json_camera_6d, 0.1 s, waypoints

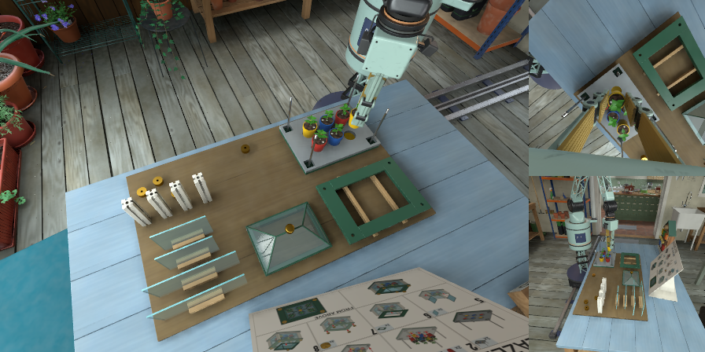R 263 -174 728, 0 50 86, -37 80 -47, 41. Base. Camera 680, -1 -50 -86
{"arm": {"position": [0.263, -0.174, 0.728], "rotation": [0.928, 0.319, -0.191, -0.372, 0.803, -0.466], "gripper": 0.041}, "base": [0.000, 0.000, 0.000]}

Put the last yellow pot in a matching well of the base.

{"arm": {"position": [0.264, -0.167, 0.741], "rotation": [0.929, 0.319, -0.189, -0.371, 0.804, -0.465], "gripper": 0.039}, "base": [0.000, 0.000, 0.000]}
